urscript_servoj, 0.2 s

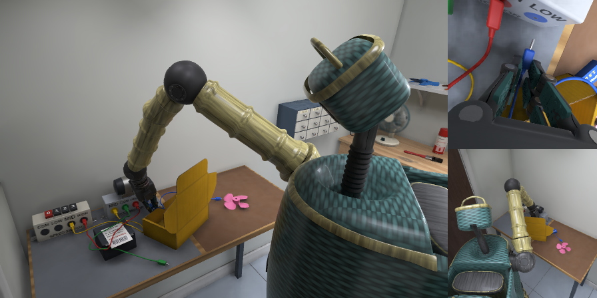R joints 129 -11 -13 99 -1 -34 37, 755 -309 53, -6 -30 -95, -58 -77 28, 13. Torso joints 660. Base. Camera 142 582 820, 29 -86 -42, -94 -33 3
servoj([2.2485, -0.1951, -0.2217, 1.7336, -0.0141, -0.5974, 0.6388])
rq_move(226)
set_torso([0.660])
set_base([0.000, 0.000, 0.0000])

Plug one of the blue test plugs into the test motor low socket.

servoj([2.2409, -0.1873, -0.2230, 1.7131, -0.0143, -0.6046, 0.6358])
rq_move(255)
set_base([0.000, 0.000, -0.0002])
